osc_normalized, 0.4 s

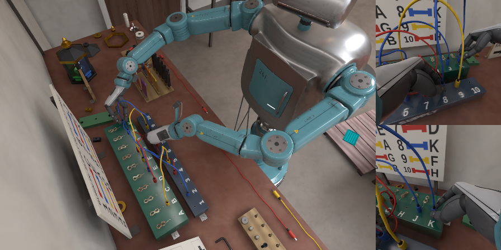R 701 -227 93, 4 64 -77, 100 -6 1, 2, tips 15 34 124, 16 57 126, 7 45 65. L 621 -119 67, 3 -64 -77, -100 -5 0, 1, tips 14 -35 124, 16 -57 125, 7 -45 62. Base. Camera 753 401 890, -28 -48 -83, -85 52 -2

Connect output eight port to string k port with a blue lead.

[0.001, 0.000, -0.030, 0.000, 0.000, 0.000, 1.00, -0.001, 0.021, -0.007, 0.006, -0.019, -0.006, 0.000, 0.000, -0.006, -0.001, -0.006, -0.026, 0.000, 0.000, 0.000, 1.00, 0.000, 0.000, 0.000, 0.000, 0.000, 0.000, 0.000, 0.000, 0.000, 0.000, 0.000, 0.000]
